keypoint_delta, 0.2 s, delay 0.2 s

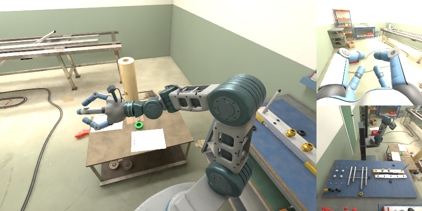R -274 388 383, -99 13 4, 12 70 70, 40, tips 0 -29 157, 30 0 157, 0 30 157, -30 0 157. Base. Head -25 43. Camera 683, 0 68 73, 100 0 0

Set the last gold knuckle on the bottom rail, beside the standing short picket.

R500500501501503504500496497t500500500i500500500m500500500r500500500 B487500465
